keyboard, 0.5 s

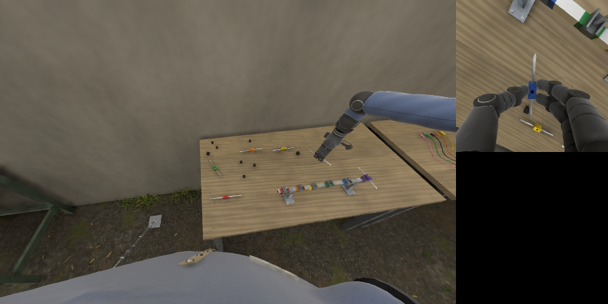R 549 706 559, 0 100 2, -80 1 -60, 11, tips 0 -17 176, 15 17 178, -15 17 178. Base. Camera 833, 0 77 64, 100 1 0

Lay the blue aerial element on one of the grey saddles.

> d68 r36 s108 e23 x11
